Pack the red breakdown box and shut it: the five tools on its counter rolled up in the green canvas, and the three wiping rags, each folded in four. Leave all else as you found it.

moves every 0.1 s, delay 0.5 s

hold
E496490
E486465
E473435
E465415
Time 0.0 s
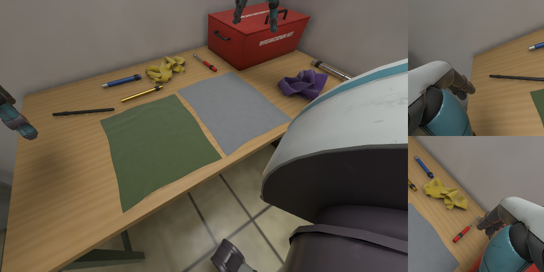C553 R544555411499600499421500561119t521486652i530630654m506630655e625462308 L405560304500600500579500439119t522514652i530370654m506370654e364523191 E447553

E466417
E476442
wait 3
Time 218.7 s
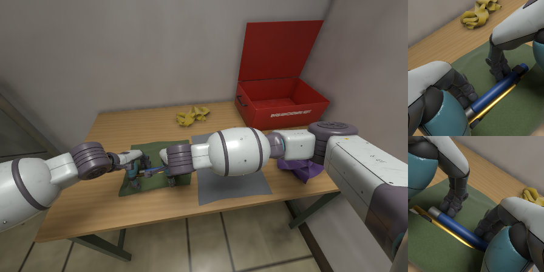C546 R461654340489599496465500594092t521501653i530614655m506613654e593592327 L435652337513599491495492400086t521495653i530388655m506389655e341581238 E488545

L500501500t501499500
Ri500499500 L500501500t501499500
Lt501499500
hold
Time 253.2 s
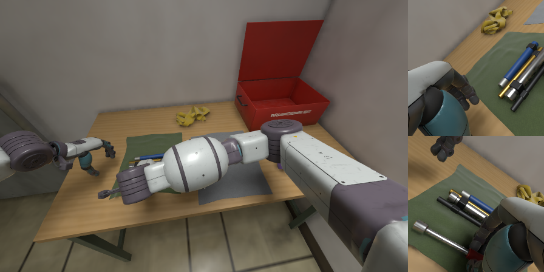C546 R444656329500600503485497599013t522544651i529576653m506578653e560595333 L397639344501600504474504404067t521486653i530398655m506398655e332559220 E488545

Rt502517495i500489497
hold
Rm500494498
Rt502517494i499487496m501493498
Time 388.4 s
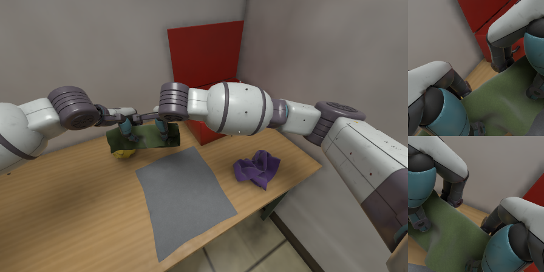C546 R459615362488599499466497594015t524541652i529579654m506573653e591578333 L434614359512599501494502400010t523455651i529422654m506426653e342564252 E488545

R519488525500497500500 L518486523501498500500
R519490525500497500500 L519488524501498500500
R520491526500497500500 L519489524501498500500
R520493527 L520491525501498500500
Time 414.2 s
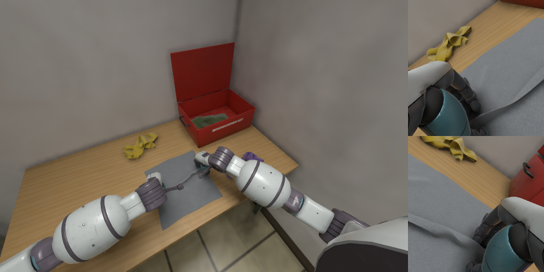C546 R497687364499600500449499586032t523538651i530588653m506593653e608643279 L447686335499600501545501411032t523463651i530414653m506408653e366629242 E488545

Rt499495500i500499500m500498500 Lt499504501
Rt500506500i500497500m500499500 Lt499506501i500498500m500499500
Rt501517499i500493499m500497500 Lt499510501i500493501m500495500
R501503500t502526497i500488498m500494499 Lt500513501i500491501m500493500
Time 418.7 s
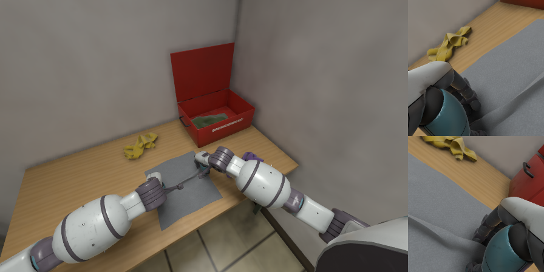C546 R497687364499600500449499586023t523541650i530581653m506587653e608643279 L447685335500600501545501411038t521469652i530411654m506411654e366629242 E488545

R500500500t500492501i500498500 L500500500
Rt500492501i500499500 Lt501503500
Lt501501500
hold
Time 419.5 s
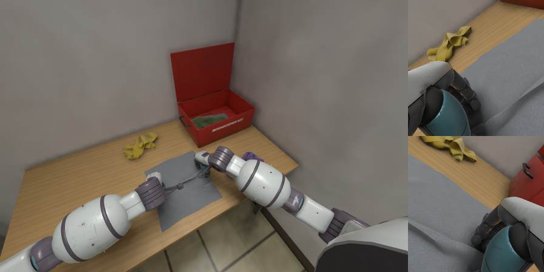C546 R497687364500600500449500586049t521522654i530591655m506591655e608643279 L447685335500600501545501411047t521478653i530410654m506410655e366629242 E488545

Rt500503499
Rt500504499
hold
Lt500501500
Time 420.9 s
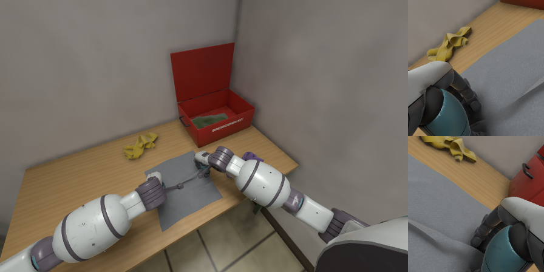C546 R497687364499600501449499586040t521526653i530586655m506586655e608643280 L447685336500600501545501411036t521471653i530414654m506415655e366629243 E488545

Rt500507500i500494500m500494500 Lt500492499i500505500m500505500
Rt500508500i500494500m500494500 Li500505500m500505500
Rt500509500i500494500m500494500 Lt501494500i500505500m500505500
Rt500510499i500494500m500494500 Lt501494500i500505500m500505500
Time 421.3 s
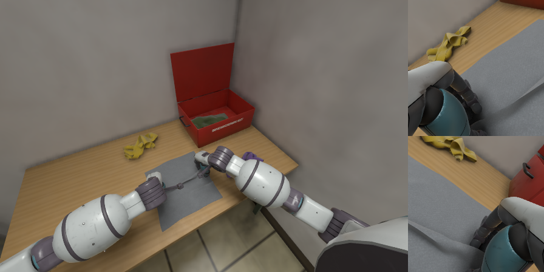C546 R497687364500600500449500586032t521527653i530580655m506580655e608643280 L447685336500600500545500411028t521468654i530419654m506421655e366630243 E488545

Rt500511499i500494500m500494500 Lt501494500i500505500m500505500
Rt501511499i500494500m500494500 Lt501492500i500505500m500506500
Rt501510499i500493499m500494499 Lt501492499i500505500m500506500
Rt501510499i500494499m500495499 Lt500491499i500506500m500506500
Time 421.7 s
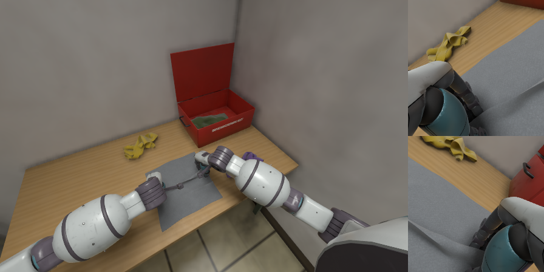C546 R497687364500600500449500586024t521529654i530573655m506573655e608643280 L447685336500600500545500411016t521463653i530425655m506427655e366630243 E488545

Rt500510499 Lt500491499i500506500
Rt500510499 Lt500492499i500506499m500503499
Rt500510499 Lt501492498m500503499
Rt501514496i500493497m500496498 Lt502480494i499512496m501507497
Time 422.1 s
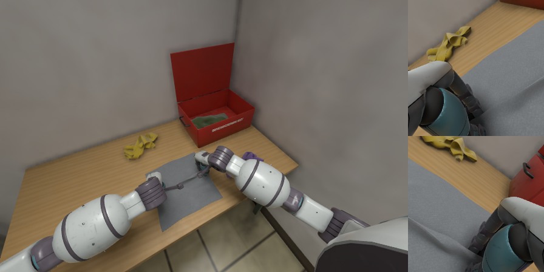C546 R497687364500600500449500586009t521536654i530566655m506565655e608643280 L447685336500600501545500411007t521460654i530431655m506433655e366630243 E488545

Rt503525491i499486494m501492496 Lt503470489i499519492m501510495
Rt504535486i498480491m501489494 Lt504465486i499522490m501511494
Ri498480491 Lm501510494
hold
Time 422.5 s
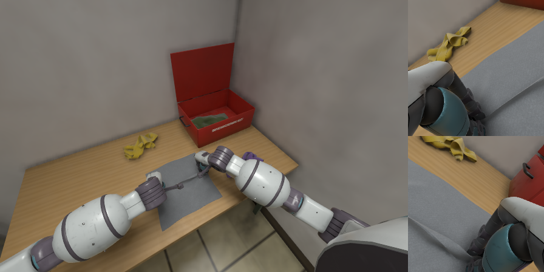C546 R497687364500600500449500586001t521540655i530562655m506562655e608643280 L447685336500600501545501411000t521456655i530436655m506437655e366630243 E488545

hold
hold
hold
R501504501 L498503501
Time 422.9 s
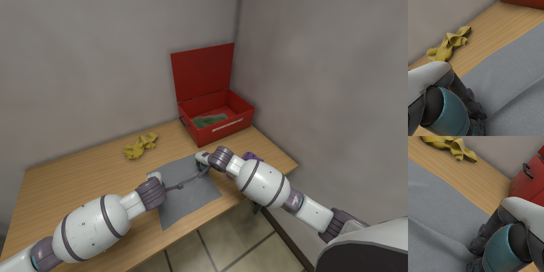C546 R497687364500600500449500586000t521543654i531561654m506561654e608643280 L447685336500600501545501411000t522454654i532437655m506440654e366629243 E488545

R501503501
L499502501
R501502501
hold
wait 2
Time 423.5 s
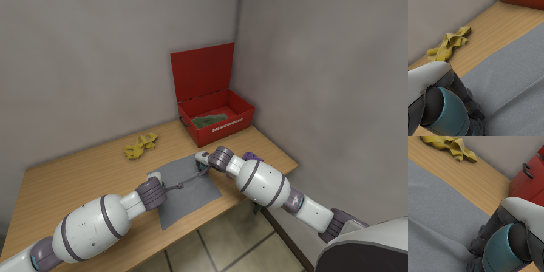C546 R497687364499600500449499586000t521543654i530561654m505560654e608643280 L447685336500600501545501411000t522454654i529437655m507440654e366630243 E488545

L499502500
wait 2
R500500501 L499499500
R500497501 L499496501
R500492501 L499493501
R500489501 L500490501
R500488500 L500488500
R500490500 L500489500
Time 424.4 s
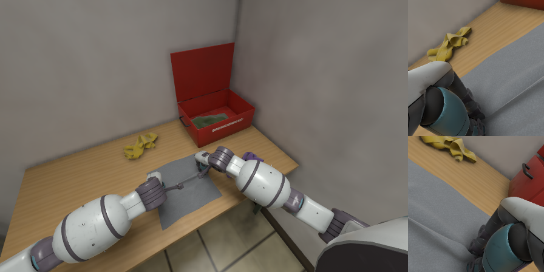C546 R497687364499600501449499586000t521543654i530561654m505560654e608643280 L447685336500600501545501411000t522454654i529437655m507440654e366630242 E488545

R499492500 L500491500
R499493500 L500494500
hold
L500499500
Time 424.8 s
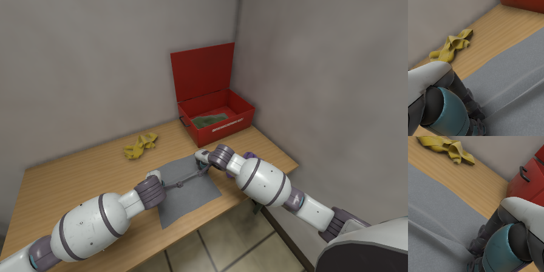C546 R497683364499600501449499586000t521543654i530561654m505560654e608642280 L447682336500600501545501411000t522453654i529437655m507440654e366629243 E488545

hold
hold
hold
hold
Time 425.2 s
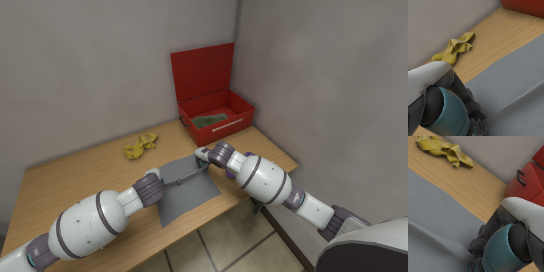C546 R497679364499600501449499586000t521543654i530561654m505560654e608642282 L447678336500600501545501411000t522453654i529437655m507440654e366628243 E488545

L500501500
R500501500
R500502500
L500501499
hold
R500500500
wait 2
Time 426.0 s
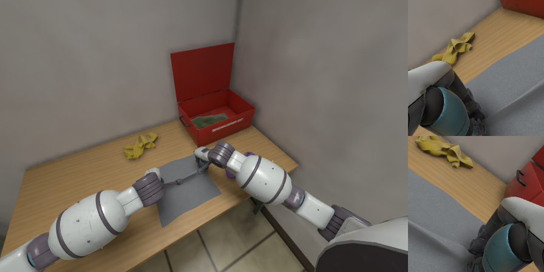C546 R497680364499600501449499586000t521543654i530561654m505560654e608641282 L447678336499600501545501411000t522453654i529437655m507440654e366628244 E488545

hold
hold
hold
hold
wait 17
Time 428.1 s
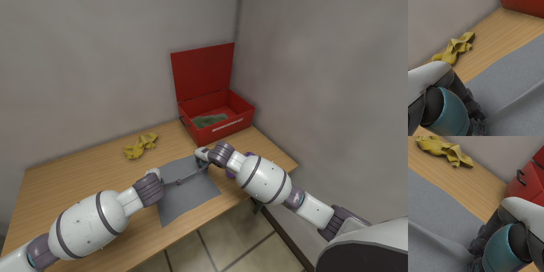C546 R497680364500600501449499586000t521543654i530561654m505560654e608642282 L447678336500600501545501411000t522453654i529437655m507440654e366628243 E488545

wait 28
R500494499 L500495501
R500488499500501500500 L499489502500501499500e495493504
R501480498500502501500 L498481503500503499500
R501477497499502501500 L496477504500504499500
R501475496499503500500 L496475504500505499500
R500474496499504500500 L496475504500505499500
R499475494499505500500 L494475505499506499500
R499476493499505500500 L493476506499508499500e486481504
R497477491499506500500 L491477507499509499500
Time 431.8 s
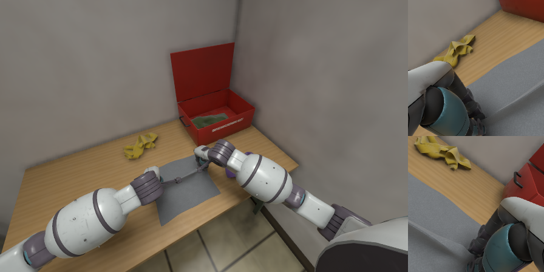C546 R497676364499600501450499587000t521543654i530561654m505560654e608641282 L447674337500600501544501410000t522453654i529437655m507440654e364626245 E488545

R496479489499507500500 L489479506499510499500
R494482487498508500500e488504505 L487482506499510498500
R492484486498509500500 L486483505498511498500
R491485486498509500500 L486485505498511499500
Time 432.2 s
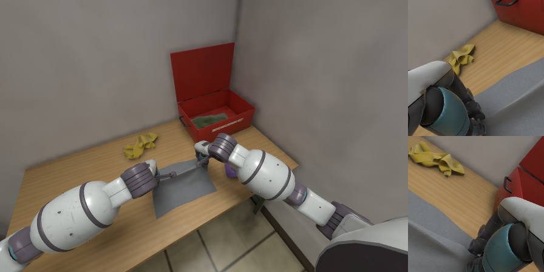C546 R497666362498600500455500589000t521543654i530561654m505560654e607641284 L445664338501600501537500407000t522453654i529437655m507440654e360621246 E488545

R490487485497508499500 L486487505498510499500
R490488486497508499500 L486489504498510499500
R489490485497508499500 L486489504498510498500
R488491485497508500500 L485490504498511498500
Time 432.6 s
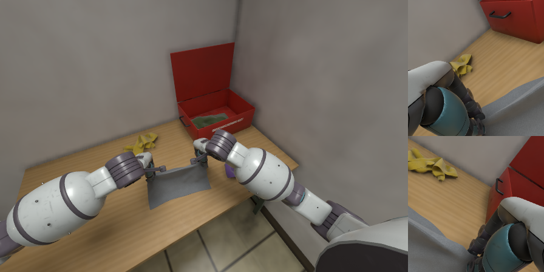C546 R496657358498600498463501593000t521543654i530561654m505560654e604642285 L441656341502600499524499403000t522453654i529437655m507440654e354613246 E488545

R487492485497508500500 L485491504497511499500
R487493486498509500500 L485492504497510499500
R487495485498509500500 L485494504498510499500
R486497486497509500500 L484497503498510499500
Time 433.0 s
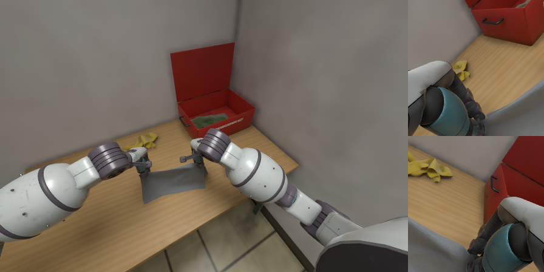C546 R492652352497600495475504597000t520544654i530561654m505560654e596645287 L436651342503600496510496401000t522453654i529436655m507440654e348605244 E488545

R485498486497508500500 L484497503497510499500
R483499486497508500500 L484498504497510499500
R482499486497508500500e479501506 L484500504497510500500
R482500487497508500500e500480534 L484501503498510500500
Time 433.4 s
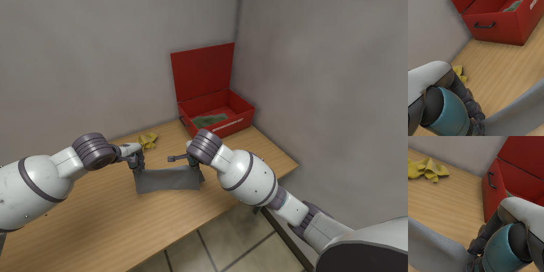C546 R487648346496600492486507599000t520544654i530561654m505560654e587648288 L430647344503600492495492400000t522453654i529436655m507440654e344599242 E488545

R482499488498507501500e519457561 L485500503498509500500
R484501489498507501500e521445569 L485501503497509499500
R483501487496507502500e509447562 L485501504497509499500
R481500486496508502500e497454551 L483500503497509500500
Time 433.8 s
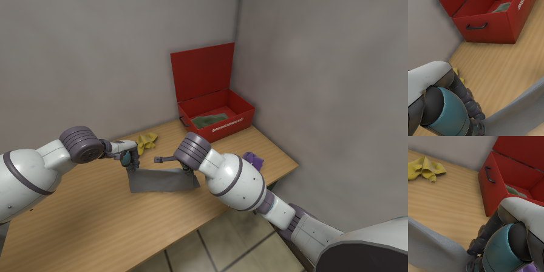C546 R481647340494599489498511599000t520544654i530561654m505560654e577652287 L424646345503599488481489402000t522453654i529436655m507440654e341593240 E488545

R479501485496508502500e488462541 L483501502497509500500
R478501486496507502500e482468533 L483501502498509500500
R478501486496507502500e480473526 L484501502498509500500
R481502488496506502500e480480519 L486502502497508500500
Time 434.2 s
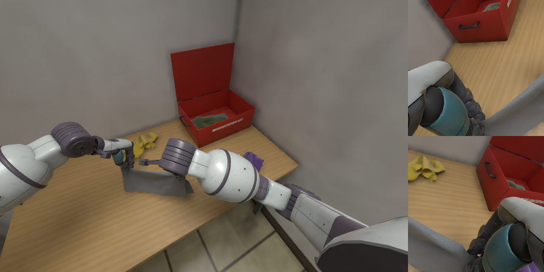C546 R474647335493599488508513599000t520544654i530561654m505560654e579639306 L418646346501599484468485406000t522453654i529436655m507440654e340590239 E488545

R484501491497505501500e483485514 L488501502498506500500
R490502494498503501500e489492508 L493502501498504500500
hold
hold
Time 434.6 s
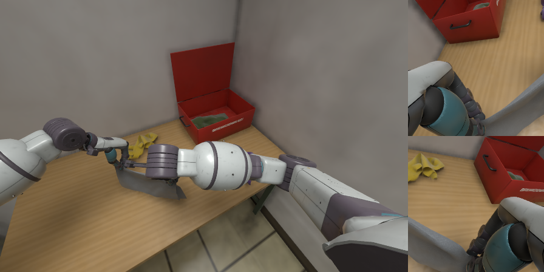C546 R466648329489598485519517597000t521544654i530561655m505560654e576623323 L411646347499598481456482412000t522453654i529436655m507440654e339588239 E488545

hold
hold
hold
hold
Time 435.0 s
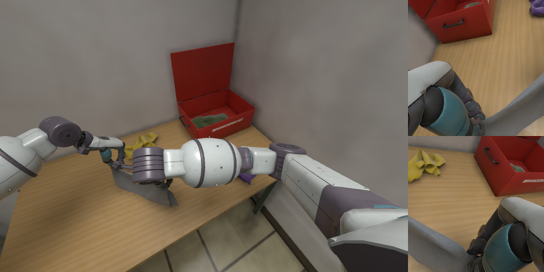C546 R459649325487598483526520595000t521544654i531561655m505560654e569616329 L406647347497598478449480417000t522453654i529436655m507440654e339587239 E488545

hold
hold
hold
hold
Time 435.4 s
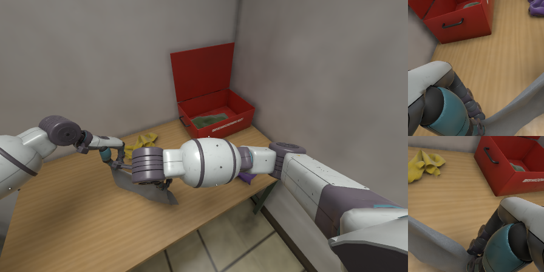C546 R459648325486598483526520594000t521544654i531561655m505560654e569616329 L406647347497597478448479417000t522453654i529436655m507440654e339587240 E488545

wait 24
R501502502499501500500e502497502 L502502504499501501500
R503504504498503501500e505494504 L505504509498503501500
R505507508497505501500e509492504 L509507515497505502500
R507509511496505502500e512492503 L510510519496505502500
R507510512496505502500e515488504 L512510521496505502500
R508511512496504502500e516485506 L512511520496505502500
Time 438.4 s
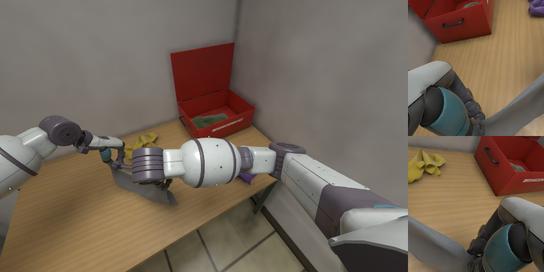C546 R459649325486597482526521594000t521544654i531561655m505560654e569616329 L406647347496597478448479417000t522453654i529436655m507440654e339587240 E488545

R508510514496503502500e517488503 L511511519497504502500
R508511514496502502500e517496499 L511512519497502503500
R509513515496501503500e518501495 L511513519497501503500
R509513516496501503500 L511513519497500503500
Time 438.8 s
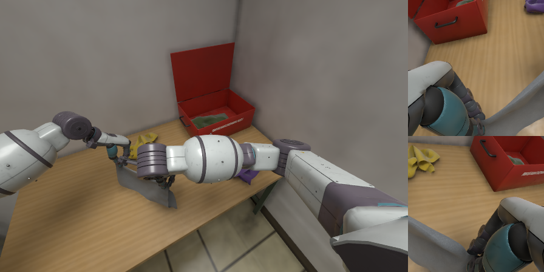C546 R461651328483596479531525592000t521544654i531561655m505560654e572614331 L410650353493596474444474421000t522453654i529436655m507440654e342590248 E488545

R510514517496500502500 L510514518496500502500
R510514517497500502500 L510514517496500502500
R510515518497500502500 L509515516497500502500e515503522
R510514518497500502500 L509515516498500502500
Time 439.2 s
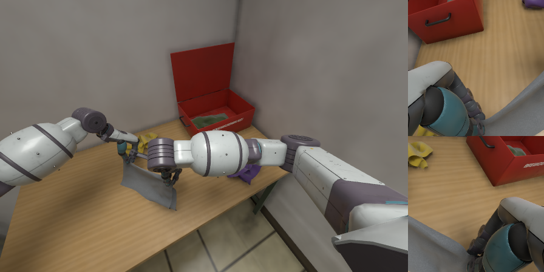C546 R464656333480595475534531589000t521544654i531561655m505560654e579610332 L414655361489595469442469425000t522453654i529436655m507440654e349594259 E488545

R510514518497500502500 L508514516498500502500
R510515517497500502500 L509515516497500502500
R510515516497500502500 L509515515497500502500
R508513515498500502500 L509514515498501502500
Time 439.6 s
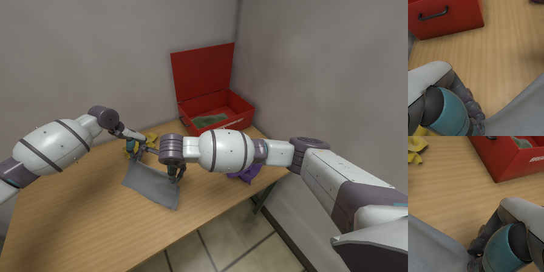C546 R467662339477593470533536587000t521544654i531561655m505560654e585610329 L418660368486592464442463427000t522453654i529436655m507440654e356597269 E488545

R508512515498500502500e509505493 L508512515498501502500
R508513514e508506492 L507512514
R508514513498500501500 L507513513498500502500
R507512513498500502500 L507513512
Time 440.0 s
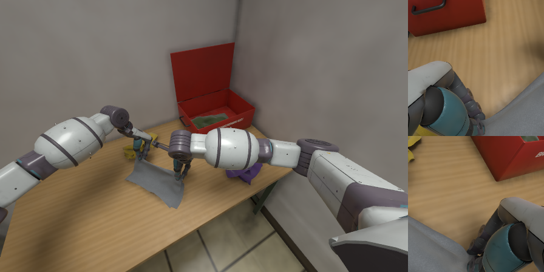C546 R471668346475590465532541585000t521544654i531561655m505560654e590610327 L421666374484590460444459429000t522453654i529436655m507440654e362599277 E488545

R507512513 L508513513498500501500
R508514513499501501500 L507513513498500501500
R508513513498501501500 L508513513
R508513513 L507512513499500502500
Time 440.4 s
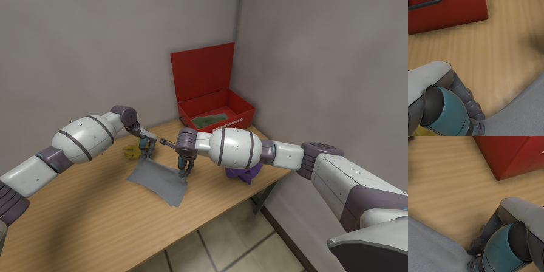C546 R474673352473589463531545584000t521544654i531561655m505560654e594612325 L424672380482589457444455430000t522453654i529436655m507440654e369601284 E488545

R506510511499500501500 L506511510
R504508508499500501500 L505508508499500501500
R503504505 L501504504
hold
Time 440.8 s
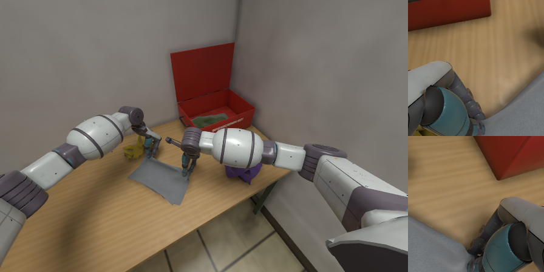C546 R477678357472587460531547583000t521544654i531561655m505560654e596613323 L427677385481587454445452432000t522453654i529436655m507440654e377602290 E488545

hold
L500500500
hold
hold
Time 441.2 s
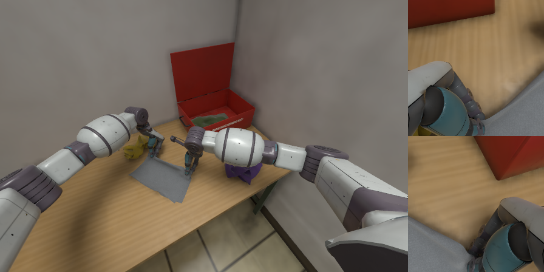C546 R479682361470586458530550581000t521544654i531561655m505560654e596613322 L429681389480586453446450432000t522453654i529436655m507440654e383603295 E488545

R500500500
hold
hold
hold
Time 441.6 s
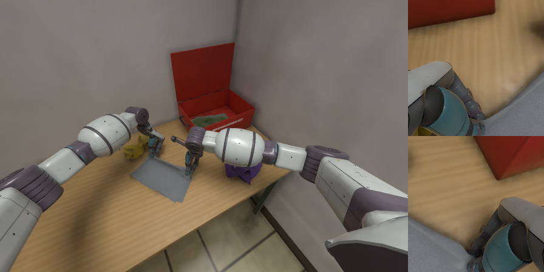C546 R479682361470586459530550581000t521544654i531561655m505560654e597613322 L430681389480586453445450432000t522453654i529436655m507440654e384603295 E488545

hold
hold
hold
hold
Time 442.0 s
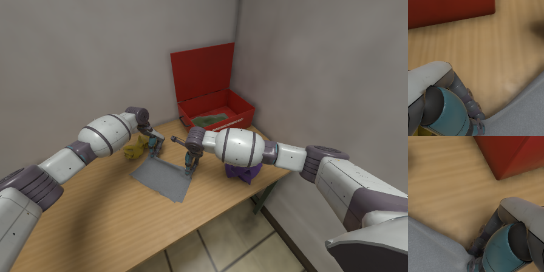C546 R479682361470586459530550581000t521544654i531561655m505560654e597613322 L430681389480586453445450432000t522453654i529436655m507440654e384603295 E488545

hold
hold
hold
hold
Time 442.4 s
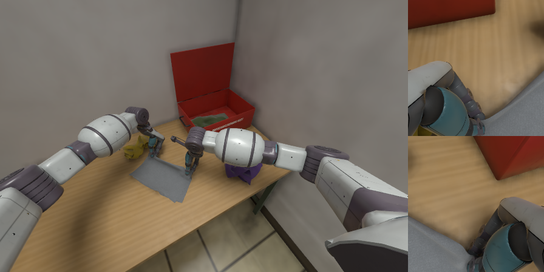C546 R479682361470586459530550581000t521544654i531561655m505560654e597613322 L430681389480586453445450432000t522453654i529436655m507440654e384603295 E488545

hold
hold
hold
hold
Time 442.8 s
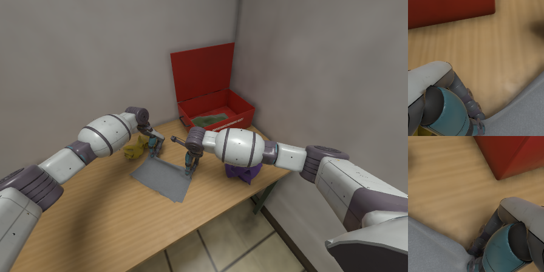C546 R479682361470586459530550581000t521544654i531561655m505560654e597613322 L430681389480586453445450432000t522453654i529436655m507440654e384603295 E488545

hold
hold
hold
hold
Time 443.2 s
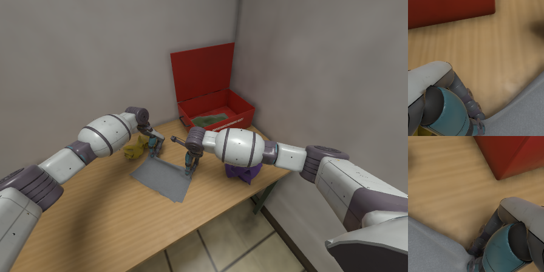C546 R479682361470586459530550581000t521544654i531561655m505560654e597613322 L430681389480586453445450432000t522453654i529436655m507440654e384603295 E488545

hold
hold
hold
hold
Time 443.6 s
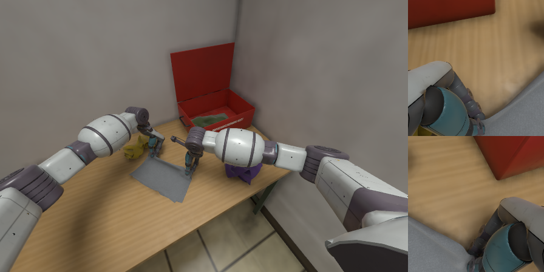C546 R479682361470586459530550581000t521544654i531561655m505560654e597613322 L430681389480586453445450432000t522453654i529436655m507440654e384603295 E488545

hold
hold
hold
hold
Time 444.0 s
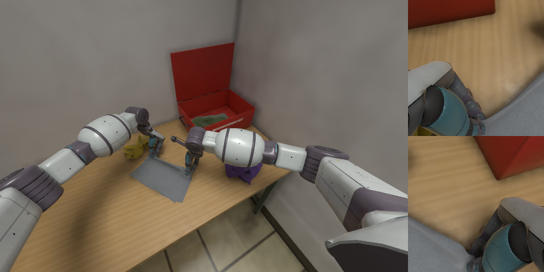C546 R479682361470586459530550581000t521544654i531561655m505560654e597613322 L430681389480586453445450432000t522453654i529436655m507440654e384603295 E488545

hold
hold
hold
hold
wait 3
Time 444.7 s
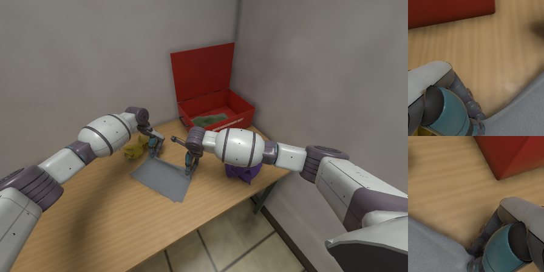C546 R479682361470586459530550581000t521544654i531561655m505560654e597613322 L430681389480586453445450432000t522453654i529436655m507440654e384603295 E488545

hold
hold
hold
hold
